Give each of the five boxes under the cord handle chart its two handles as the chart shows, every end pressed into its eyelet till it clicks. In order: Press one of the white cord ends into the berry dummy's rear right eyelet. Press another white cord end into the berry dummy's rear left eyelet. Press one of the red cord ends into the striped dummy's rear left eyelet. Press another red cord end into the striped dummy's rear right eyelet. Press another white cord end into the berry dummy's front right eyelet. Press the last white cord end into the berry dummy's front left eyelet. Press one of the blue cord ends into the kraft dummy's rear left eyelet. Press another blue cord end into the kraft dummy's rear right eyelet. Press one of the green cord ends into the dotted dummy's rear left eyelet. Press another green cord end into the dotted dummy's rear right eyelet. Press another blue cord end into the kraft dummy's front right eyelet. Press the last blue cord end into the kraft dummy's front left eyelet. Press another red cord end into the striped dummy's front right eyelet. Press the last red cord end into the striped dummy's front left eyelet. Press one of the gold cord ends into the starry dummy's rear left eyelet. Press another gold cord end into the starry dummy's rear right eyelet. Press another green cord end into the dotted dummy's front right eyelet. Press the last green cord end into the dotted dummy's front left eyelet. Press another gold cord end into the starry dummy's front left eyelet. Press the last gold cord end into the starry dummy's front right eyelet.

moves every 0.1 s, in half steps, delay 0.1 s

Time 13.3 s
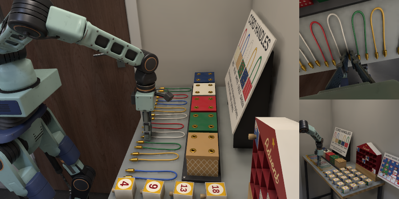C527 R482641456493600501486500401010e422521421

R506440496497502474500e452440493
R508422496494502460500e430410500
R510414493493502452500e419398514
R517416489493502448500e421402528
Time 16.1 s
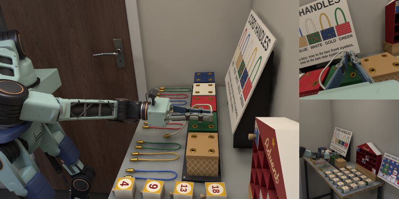C527 R531614433598508480480500402010e399569401

hold
R500504500
R498508500
R498514502
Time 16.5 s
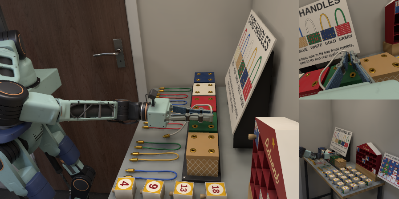C527 R531615433598507480480500402010e399570401

R500518500
R502518500
R500516500
R500512500
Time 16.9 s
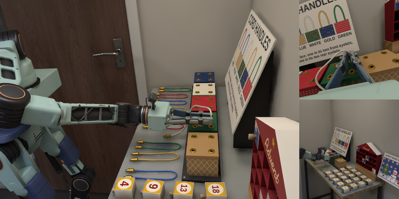C527 R531618433598507480480500402010e399573402

R500512500
hold
hold
hold
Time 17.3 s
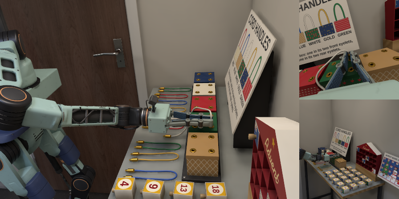C527 R531619433598506480480500402010e399574402

R500512498
R500516498
R500522498
R500526498
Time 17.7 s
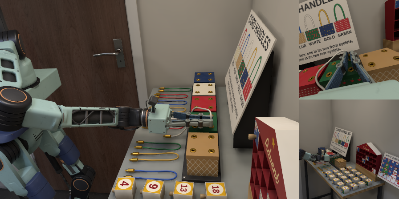C527 R531620434598505480480500402010e399575402

hold
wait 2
R500516498
R500506498
R500502498
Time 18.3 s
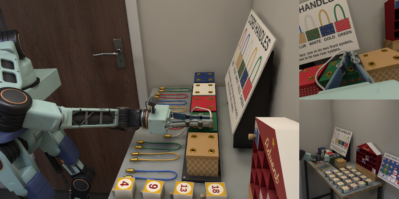C527 R531620434598505480480500402010e399575402

R500498498
R500496498
hold
hold
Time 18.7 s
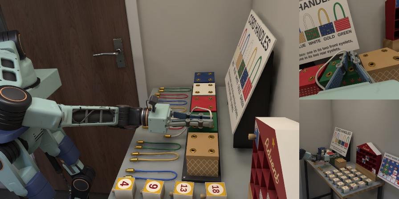C527 R531620434598507480480500402010e399574402

R500500498
R500502498500502500510
R500504498
hold
hold
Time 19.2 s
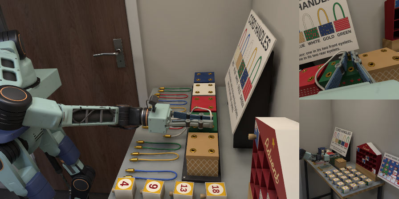C527 R531620433598507479479500402021e400574402

hold
hold
hold
R482496505500500502500
R466492508502500508500
